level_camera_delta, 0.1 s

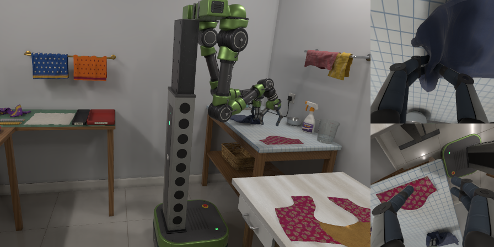R 543 475 1649, -5 100 -1, -100 -5 2, 75, tips 0 -47 145, 12 45 146, -12 45 147. L 576 575 2121, 2 100 -5, -28 5 96, 0, tips 0 7 142, 12 -10 144, -12 -10 144. Base. Camera 1478, 2 30 96, 100 -6 0

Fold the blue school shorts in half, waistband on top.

R500500500500500500501t500500500i500501500m500501500 L497483514497500499499t500479488i500519491m500519492 B500500500
